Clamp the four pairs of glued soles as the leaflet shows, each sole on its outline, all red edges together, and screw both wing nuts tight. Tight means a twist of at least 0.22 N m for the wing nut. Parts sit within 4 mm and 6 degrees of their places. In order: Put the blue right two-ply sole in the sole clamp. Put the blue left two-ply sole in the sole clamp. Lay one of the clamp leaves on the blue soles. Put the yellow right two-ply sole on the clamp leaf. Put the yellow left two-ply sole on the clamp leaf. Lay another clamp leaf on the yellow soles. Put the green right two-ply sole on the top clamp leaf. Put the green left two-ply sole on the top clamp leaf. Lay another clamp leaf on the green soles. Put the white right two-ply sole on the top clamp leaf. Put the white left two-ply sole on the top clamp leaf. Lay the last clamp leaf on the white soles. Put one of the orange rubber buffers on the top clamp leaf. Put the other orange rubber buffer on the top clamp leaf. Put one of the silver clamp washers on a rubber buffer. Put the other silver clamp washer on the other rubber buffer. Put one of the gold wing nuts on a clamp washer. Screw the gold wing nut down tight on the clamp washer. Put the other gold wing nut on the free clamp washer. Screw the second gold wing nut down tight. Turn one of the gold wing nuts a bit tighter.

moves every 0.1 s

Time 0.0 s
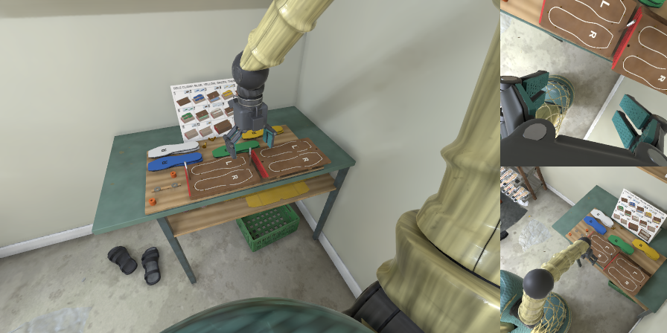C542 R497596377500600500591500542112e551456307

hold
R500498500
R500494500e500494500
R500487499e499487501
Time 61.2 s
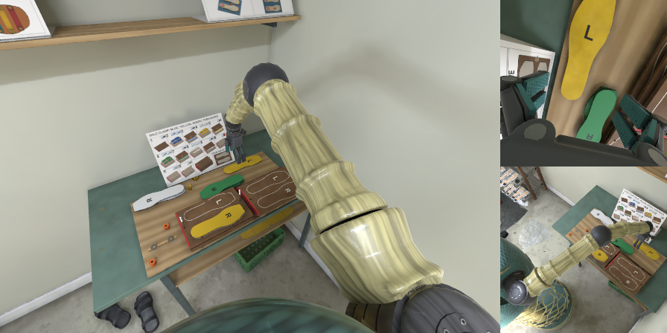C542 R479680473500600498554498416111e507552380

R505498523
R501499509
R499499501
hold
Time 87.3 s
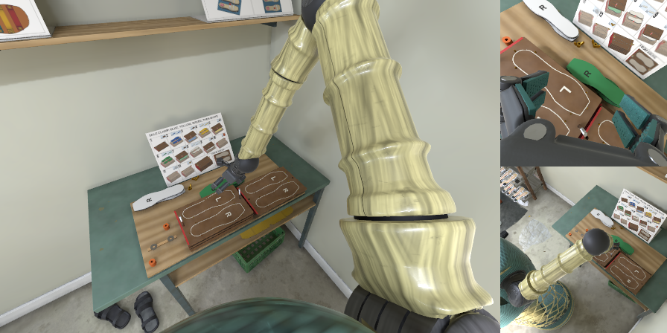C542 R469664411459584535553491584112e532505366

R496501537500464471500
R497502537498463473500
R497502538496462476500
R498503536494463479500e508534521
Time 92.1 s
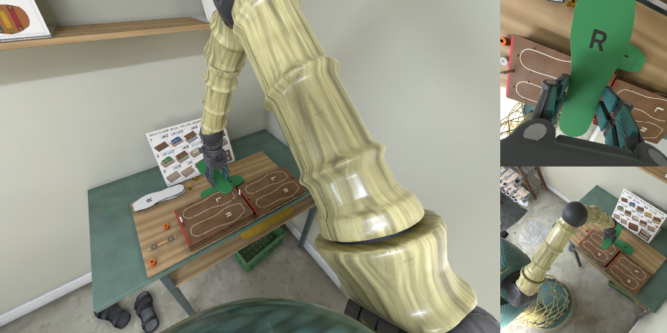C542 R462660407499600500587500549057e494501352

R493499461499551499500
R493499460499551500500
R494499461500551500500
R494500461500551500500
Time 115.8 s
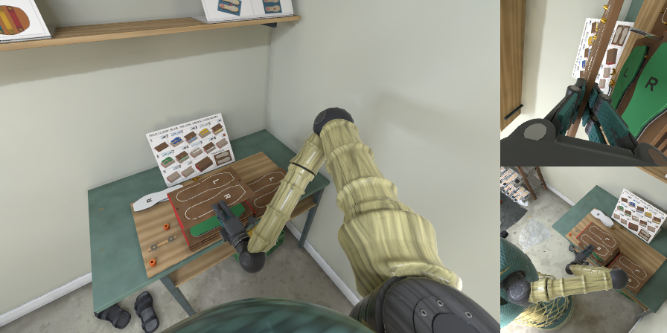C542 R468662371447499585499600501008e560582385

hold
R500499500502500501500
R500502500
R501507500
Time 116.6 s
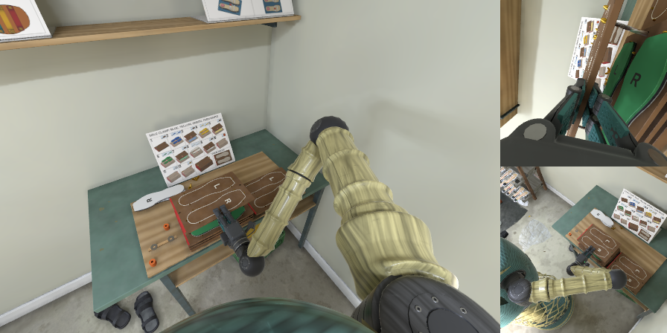C542 R467671371448498586499600502008e559589385

R495514500501502500500e508526496
R498509500
R499506499
R500506499
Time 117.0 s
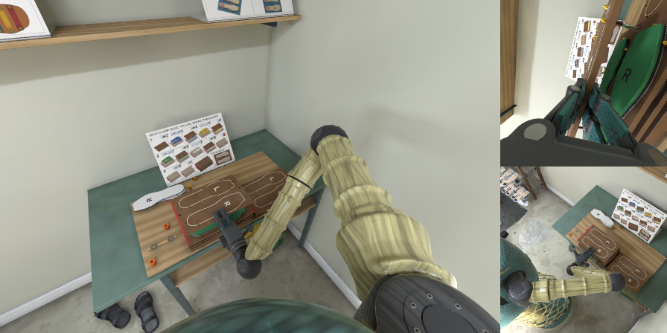C542 R466675371449498586499600502008e561596384

R500505499
hold
hold
hold
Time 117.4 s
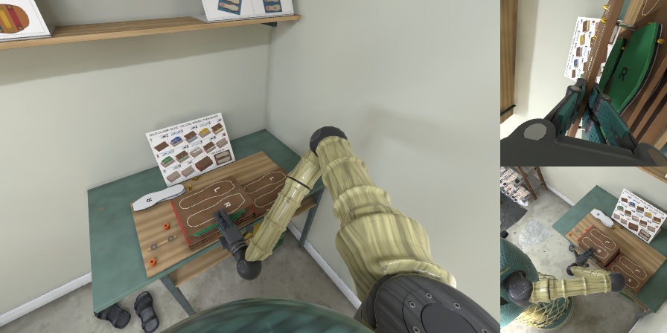C542 R466677371449498586499600502008e560598384

R500507500500500500500
R500515500
R500518500499500499500
R500517500
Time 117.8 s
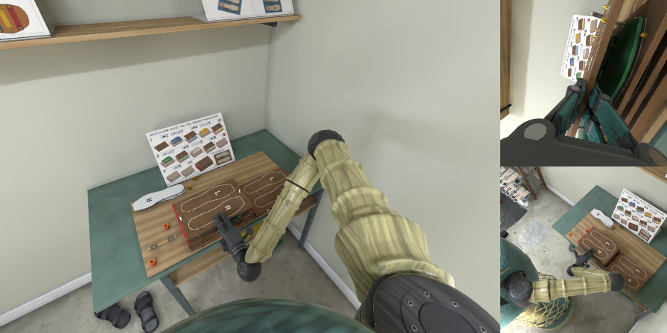C542 R466683371449501586501600500008e559601383

R500510499
hold
hold
R500499500
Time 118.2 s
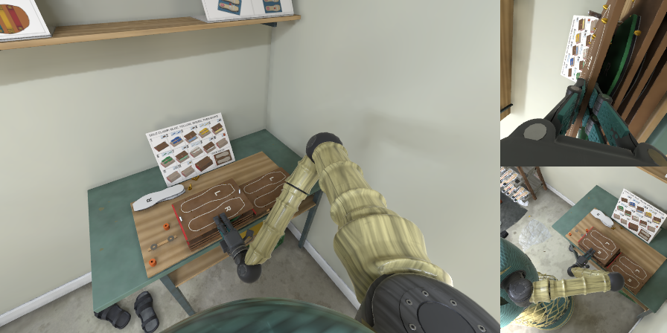C542 R466684372449498586499600502008e558603383

R501496501
R502497501498500499500
R503499502
R502500502
R501500501
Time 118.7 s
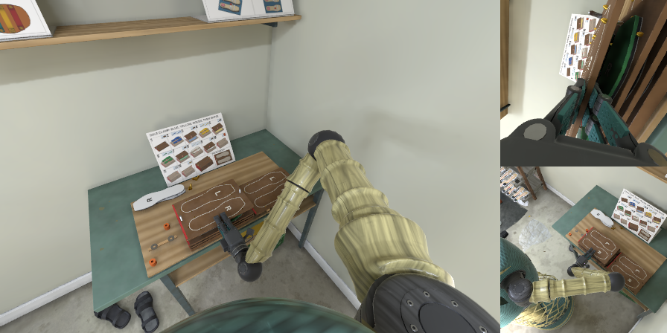C542 R467683372449501586501600499008e560601383

hold
R500500500
R499500499
hold
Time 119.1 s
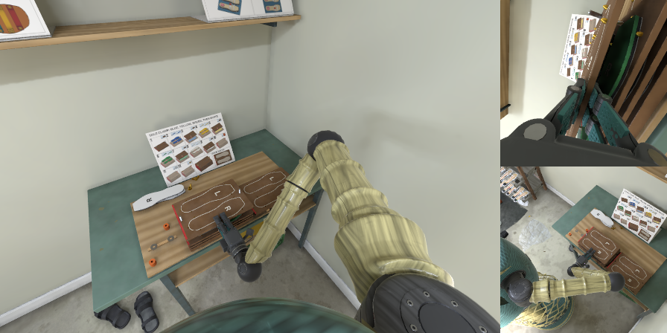C542 R466683372449501586501600500008e559601383

R499500500500500500500
R500501501
R501502501
R501504501
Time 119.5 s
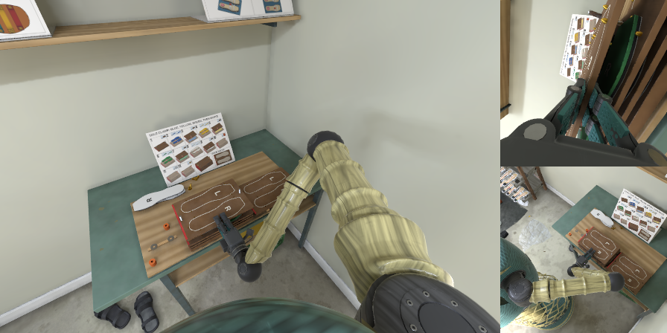C542 R466684372449500586500600500008e559601383

hold
R500503500
hold
hold
R500499500
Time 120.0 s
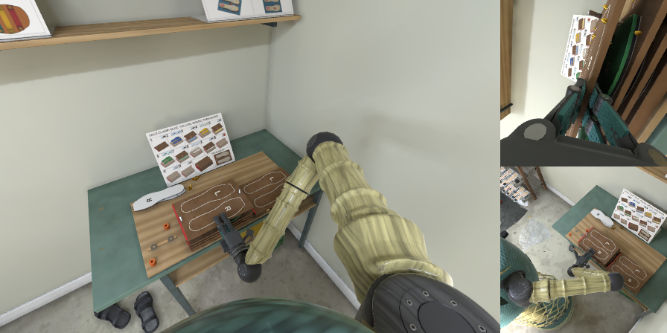C542 R466684372449498586499600502008e558602383

R500496500
R500497502
R499499502
hold
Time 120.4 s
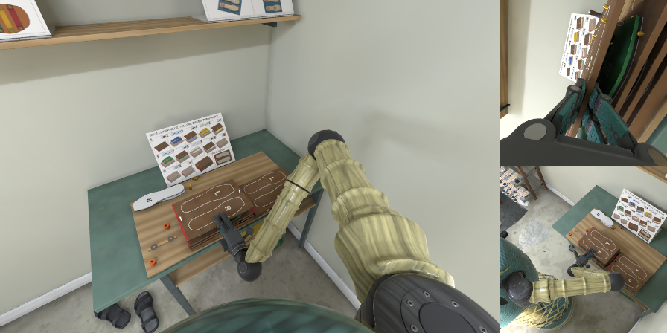C542 R466683372449501586501600499008e559601384

R500500500
R502500500
R502500499
R502500498
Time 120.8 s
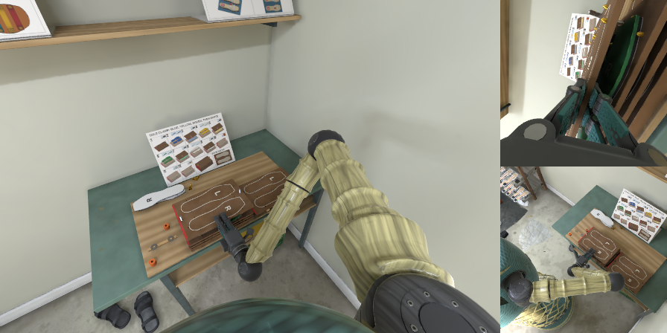C542 R466683372449501586501600500008e559601383

R502500498
R502500499
R501501500
R501503500
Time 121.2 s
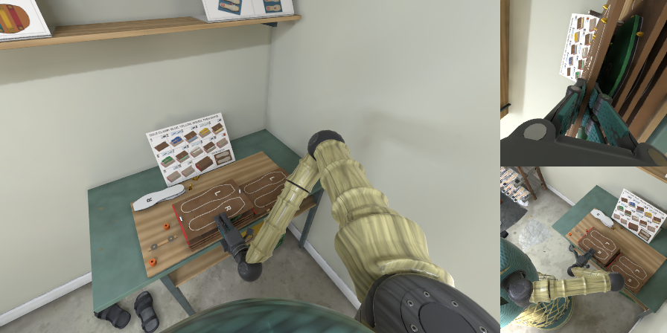C542 R466683372449500586501600500008e559601383

R501504500
R501504500
hold
hold
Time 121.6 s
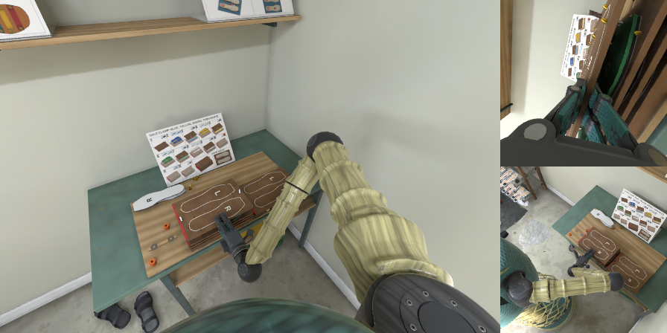C542 R466684372449498586499600501008e558602383

R501502500
hold
R500499500498500499500
R500497500498499499500
R500497502
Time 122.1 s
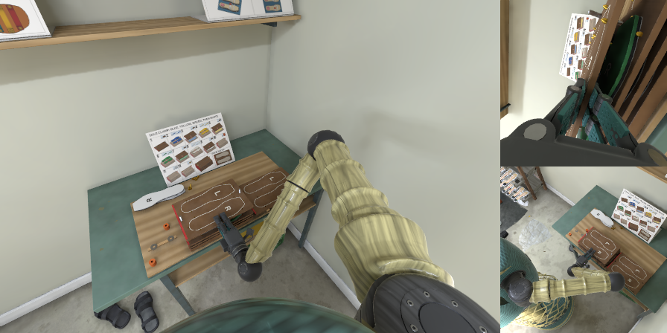C542 R466683372449501586501600499008e559601383

R500499503
R500500502
R500500501
R500500500
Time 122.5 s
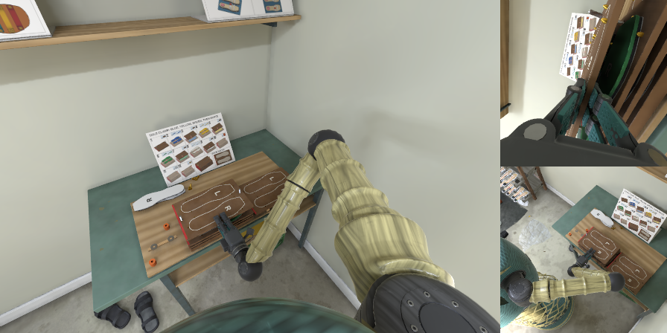C542 R466683372448501586501600499008e559600383

R499500499
R500500498
R499500497
R499500498
R500500500
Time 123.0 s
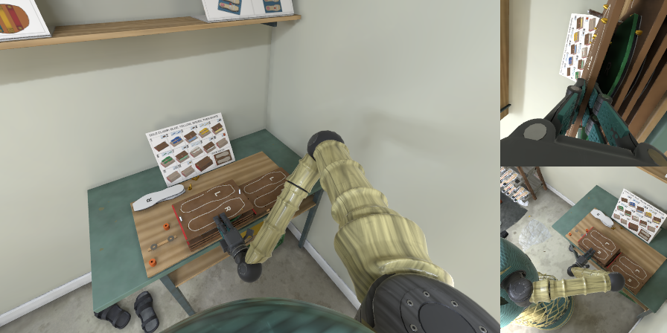C542 R466684371449501586500600499008e559601383

R500502501
R500503501
R500503500
hold
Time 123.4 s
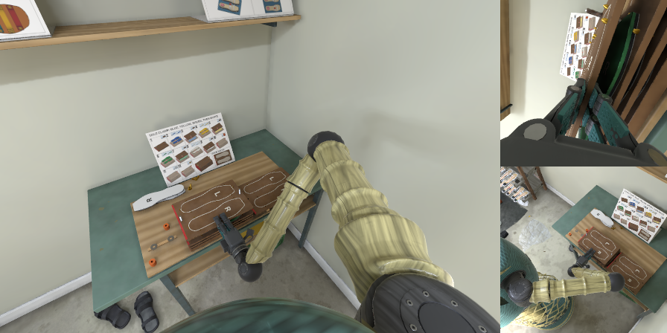C542 R466684372448500585499600499008e559602383

hold
hold
R500497500
R500495500
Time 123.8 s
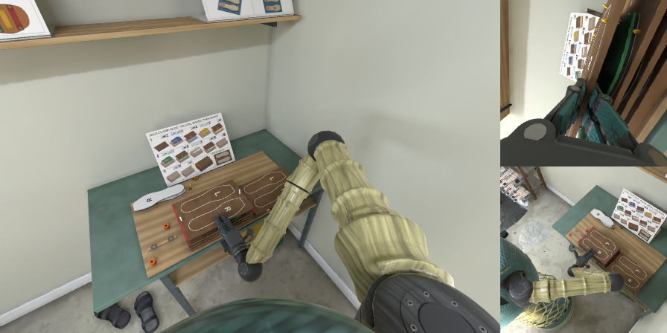C542 R466684372448501585500600499008e559601383

R502496500
R503498500501499499500
R502500500
R501500500501500499500
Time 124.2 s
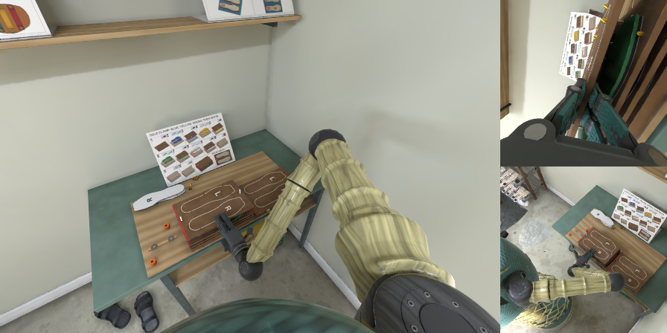C542 R467683372448501585500600499008e560600383

R500500500
R499500500501501499500
R498500499
R498500499
